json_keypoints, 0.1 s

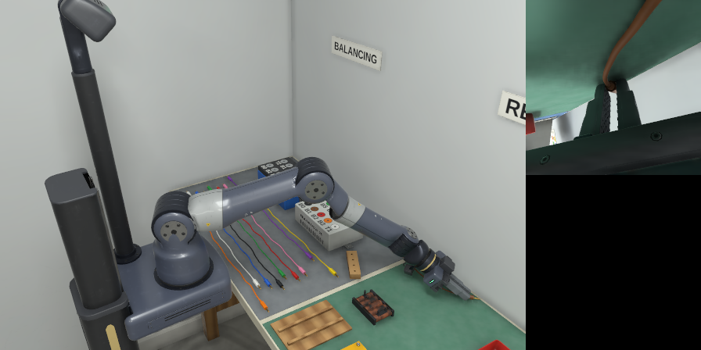R 723 -404 15, 48 -66 -58, 81 58 0, 11. Base. Camera -210 -995 966, 41 77 -49, 87 -49 -4
{"arm": {"points": [665.3, -324.5, 84.2, 710.2, -413.1, 15.1, 735.0, -395.2, 15.1]}, "base": [0.0, 0.0, 0.000]}

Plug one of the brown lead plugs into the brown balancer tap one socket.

{"arm": {"points": [665.0, -325.8, 103.9, 713.4, -411.0, 34.0, 729.7, -399.5, 34.1]}, "base": [0.0, 0.1, 0.000]}
